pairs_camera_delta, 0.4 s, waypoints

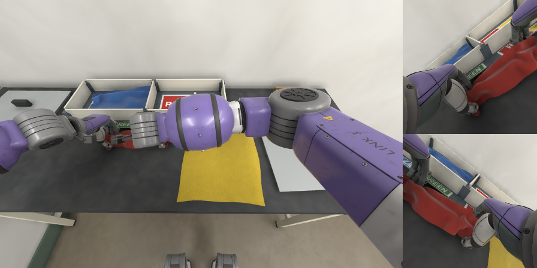R -135 16 547, 0 57 82, -6 -82 57, 38, tips 15 20 124, 21 73 125, 4 73 125, -12 74 122. L -316 15 547, 0 56 83, -5 83 -56, 37, tips 15 -21 124, 21 -73 125, 4 -73 125, -12 -73 122. Base. Head 0 54. Camera 471, 0 -58 -81

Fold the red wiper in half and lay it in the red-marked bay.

R: position x=+0 y=-8 z=-12 grip=-1 thumb thumb_x=+0 thumb_y=+0 thumb_z=+0 index index_x=+0 index_y=+0 index_z=+0 middle middle_x=+0 middle_y=+1 middle_z=+0 ring ring_x=+0 ring_y=+0 ring_z=+0 | L: position x=-1 y=-7 z=-12 grip=+1 thumb thumb_x=+0 thumb_y=+0 thumb_z=+0 index index_x=+0 index_y=+0 index_z=+0 middle middle_x=+0 middle_y=+0 middle_z=+0 | base forward=+0 left=+0 turn_left=+0.0
